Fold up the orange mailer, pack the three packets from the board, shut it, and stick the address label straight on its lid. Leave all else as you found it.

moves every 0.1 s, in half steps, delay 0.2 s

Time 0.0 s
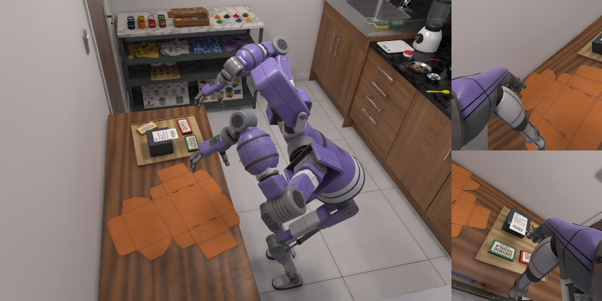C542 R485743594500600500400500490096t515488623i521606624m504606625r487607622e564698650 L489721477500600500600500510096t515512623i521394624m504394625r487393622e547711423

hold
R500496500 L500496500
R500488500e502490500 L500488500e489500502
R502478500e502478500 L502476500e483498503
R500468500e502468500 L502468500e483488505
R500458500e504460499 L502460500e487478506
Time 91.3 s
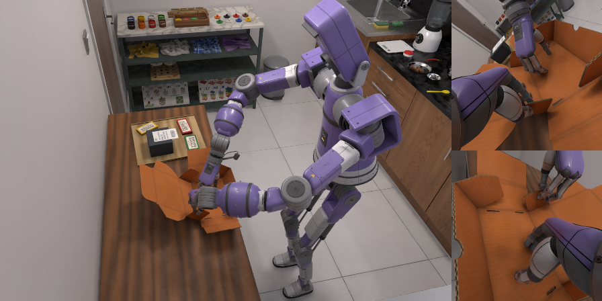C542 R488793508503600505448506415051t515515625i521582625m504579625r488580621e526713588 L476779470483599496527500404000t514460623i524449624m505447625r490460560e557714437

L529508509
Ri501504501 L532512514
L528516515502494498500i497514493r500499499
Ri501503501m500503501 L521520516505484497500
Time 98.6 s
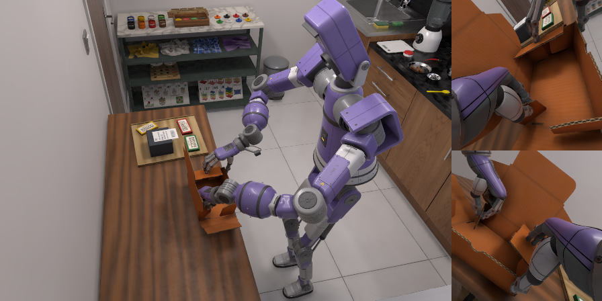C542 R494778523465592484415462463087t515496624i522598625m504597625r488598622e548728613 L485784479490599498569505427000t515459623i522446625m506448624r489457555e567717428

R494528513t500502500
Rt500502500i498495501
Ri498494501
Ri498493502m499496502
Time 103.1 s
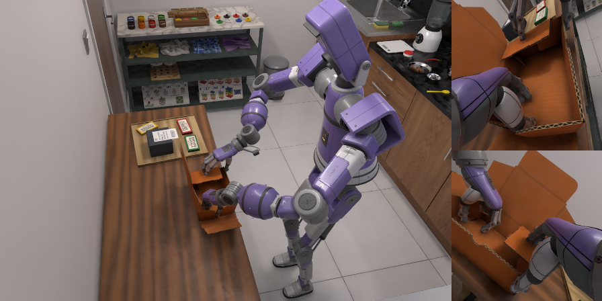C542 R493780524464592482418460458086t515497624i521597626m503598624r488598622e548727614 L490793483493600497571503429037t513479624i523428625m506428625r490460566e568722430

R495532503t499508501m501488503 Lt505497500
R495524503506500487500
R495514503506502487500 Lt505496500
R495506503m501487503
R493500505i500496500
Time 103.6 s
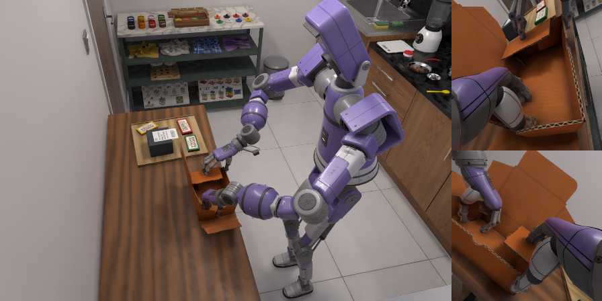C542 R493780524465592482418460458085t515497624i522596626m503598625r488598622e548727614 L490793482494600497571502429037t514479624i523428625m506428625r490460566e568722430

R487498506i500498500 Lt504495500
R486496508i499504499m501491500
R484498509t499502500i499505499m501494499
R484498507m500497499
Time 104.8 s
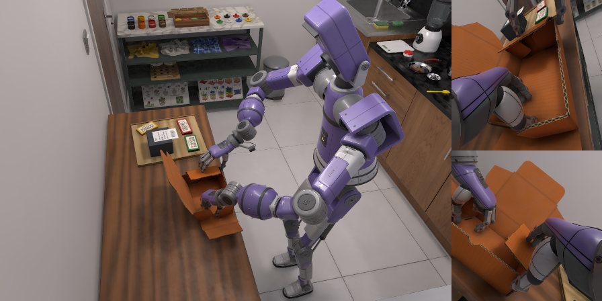C542 R489777526469594485416465458080t515499624i521597625m505592625r488598622e546724614 L490793482494600497571502429036t516479625i523428625m506428625r490460566e568722430

hold
L502510502t500493499i500503500m500504500
Ri500499501 L501490504502498500500t500494499i500504500
L497466504t500495499m500504500
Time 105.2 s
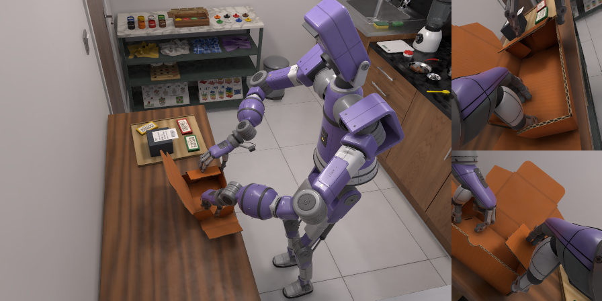C542 R489777526469594485416466458085t514497624i521597625m504597625r488598622e546724614 L490793482494600497571502429035t516478625i523428625m506428625r490460566e568721430

Rt501500500 L492442501501502504500t500495499
L492434497499506504500t501486497i499505499m500506498r500500498
L489430492499510506500t500501500i500499500m501500500r500500501e493462482
Ri500498500 L484432489497516506500i500500501m500500501r500500501e491462484
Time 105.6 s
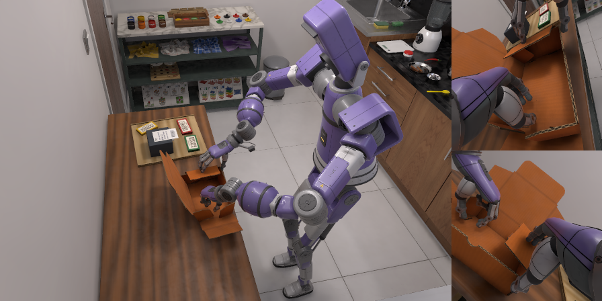C542 R489777526469594485416466458085t514497624i521598626m504597625r488598622e546724615 L489788483493600497571503430026t515473624i523432625m506432625r490460566e568719428

L481446480495524505500t499508502i501499501m500498501e490468490
L485470473493528503500
L484484465493532503500
L484496463493536503500
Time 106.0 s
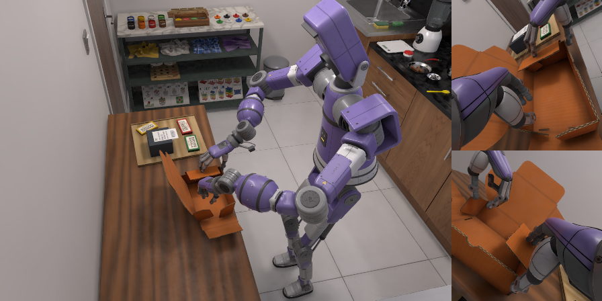C542 R489777526469594485416466458086t515497624i521598625m504597625r488598622e546724614 L486773480488599496562504422024t515472624i523433626m506433625r490460566e567712424

L486502465495536503500
Ri500497500 L489502470495530503500
L495502483496518501500
hold
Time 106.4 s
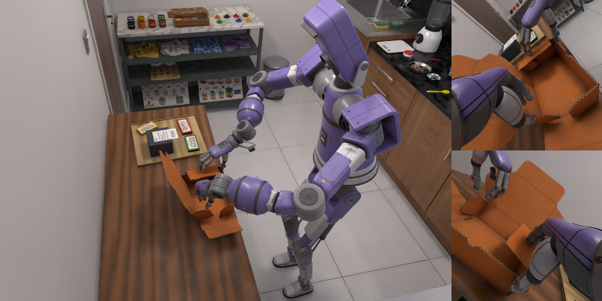C542 R489777526469594485416466458086t515496624i521598625m504597625r488598622e546724615 L483770473485599495541502409025t515473625i524433626m506433625r490460566e565711426

Ri501497501
hold
Ri501496501
Rt500501500
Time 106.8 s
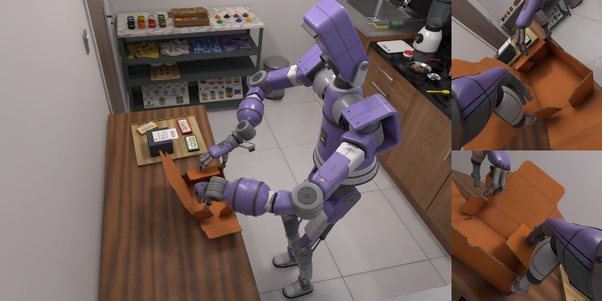C542 R489777526469594485416466458086t515496624i521598625m504597625r488598622e546724614 L482770470484598495534500406025t515473625i524433626m506433625r490460566e564711427

Ri500496501 L502504500
L502506500
hold
hold
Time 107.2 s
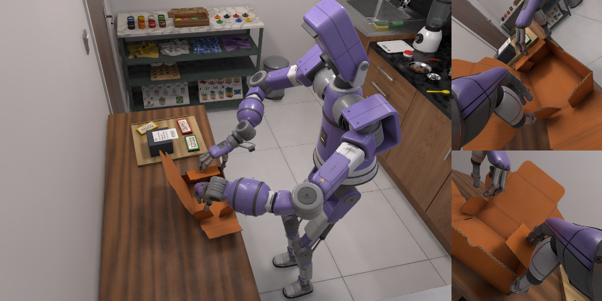C542 R489777526469594485416466458086t515496624i521597625m504597625r488598622e546724614 L482770471484598494534500406025t515473625i524433626m506433625r490460566e564711427

hold
Ri500496501 L504518503t500494500i500506500m500505500
Rt500502501 L506534503
L506538501i500505500
L502530500t500496499i499503499
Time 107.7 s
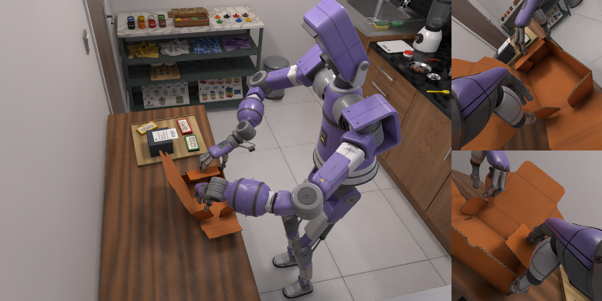C542 R489777526469594485416465458086t515496624i521597626m504597625r488598622e546724614 L482772471484598494534500406023t515472625i524434626m506434625r490460566e564711427

Ri500495500 L502528500t501489497i499506498m500505498r500500498
Rt500503500i500498500m500499500r500495500 L500524502t500498500i500501500m500501500r500500499
Rt500509501i500495501m500497500 L500516500t500495498i500503499m500502499r500500498
Rt500514501i500493501m500496500 Lt499505501i500497501m500499501r500500501
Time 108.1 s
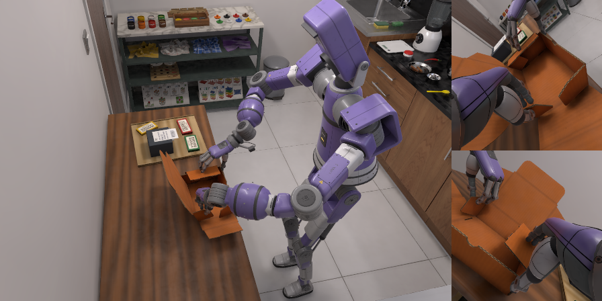C542 R489777526469594485416466458085t515497625i521597626m504597625r488598622e546724614 L483779471484599494534500406009t515464624i523441625m506439625r490460566e565715428

Rt500509501i500494501
Rt500504500r500498500
Rt500501500i500496501r500497500
Rt500500499i500497500
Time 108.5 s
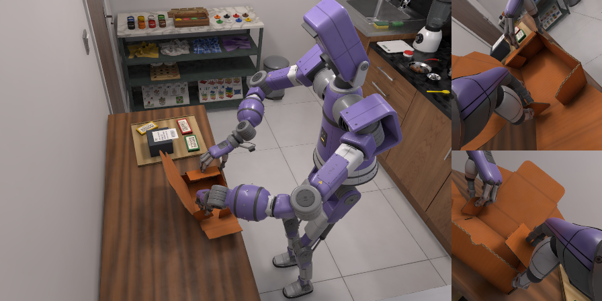C542 R489777526469594485416465458076t515503625i521596626m504594625r488593622e546724615 L483781471484598494534500406009t515464623i523441625m506440625r490460566e565716429

Rt500499500 L498500500
L498498500
Rm500499500r500498500
hold
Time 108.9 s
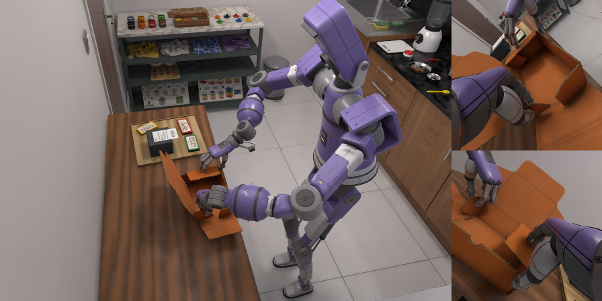C542 R489777526469594485416465458078t515502625i521596625m504593625r488590622e546724615 L483781471484598494534500406012t515466624i523440625m506440625r490460566e565716429

Rt500500499
hold
Lt500496500i500505500m500504500
hold
Rm500499500r500499500 Li500505500m500505500
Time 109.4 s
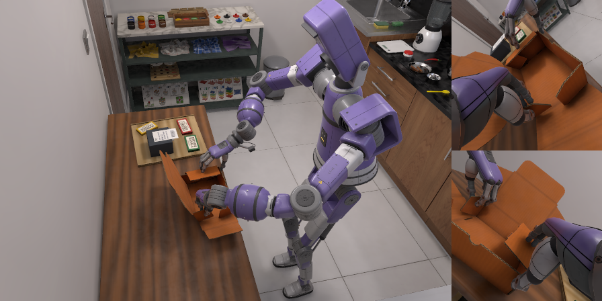C542 R489777526469594485416466458079t515501624i521596625m504593625r488588622e546724614 L483780471484598494534500406012t515466624i523440625m506440625r490460566e564716429

Ri500496500 Lt500496500i500506500m500505500
Lm500505500
Lt501496499i500503499m500502499
Lt502483493i498507496m499508495r500500498
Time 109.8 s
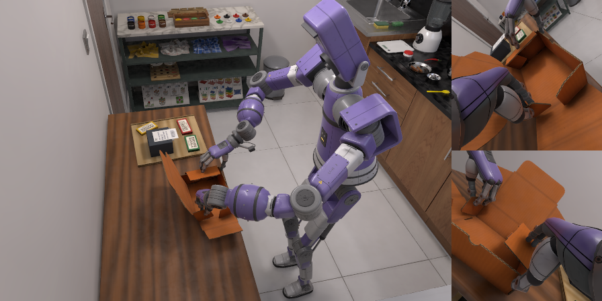C542 R489777526469594485416465458079t515500624i521596625m504593625r488588622e546724614 L483780471484598494534500406003t515463624i523446626m506445625r490460566e564716429

Ri500497501 L500502500t504471485i497512493m499513491r500500497
Lt505469483i496514492m499515490
Lt505470484i496515493m499516491r500500497
Li497516493r500500497
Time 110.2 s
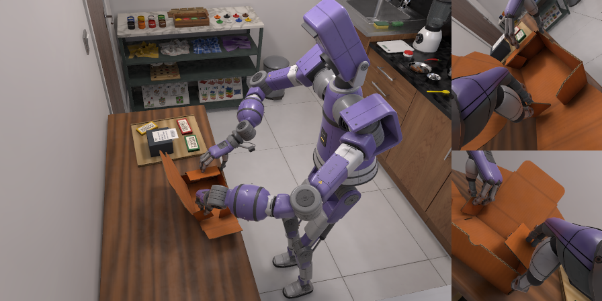C542 R489777526469594485416465458079t515500624i521596625m504592625r488587622e546724614 L483781471484599494534500406000t515460623i523448625m506446625r490459564e564716429

Lt506471485i502517492
Li501518492r500500497
L500502502
L502506511
